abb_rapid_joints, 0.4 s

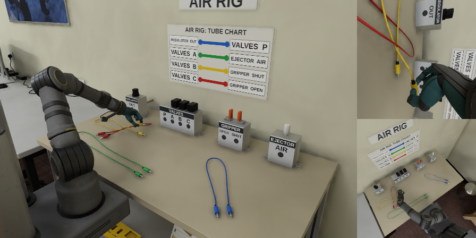R joints -79 36 -49 103 -41 34 42, 508 180 69, 18 -63 -75, 96 28 0, 4, tips 14 25 91, 16 46 93, 5 38 53. Torso joints 508. Base. Camera -294 -699 602, 71 58 -40, 62 -78 -3
MoveAbsJ [-78.7,35.5,-48.7,103.2,-40.8,33.7,42.1], vmax, fine, tool0;
g_MoveTo 4.3;
Set_thumb [14.3,25.2,91.2];
Set_index [15.8,46.4,92.7];
Set_middle [5.5,37.9,52.7];
Set_torso [507.9];
Set_base [0.0,0.0,0.0];

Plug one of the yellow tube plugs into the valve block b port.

MoveAbsJ [-77.9,29.4,-62.8,117.5,-60.9,-6.6,33.7], vmax, fine, tool0;
g_MoveTo 0.0;
Set_thumb [17.4,48.2,77.2];
Set_index [20.7,24.4,74.7];
Set_middle [5.5,38.0,52.6];
Set_base [0.1,-0.1,0.0];
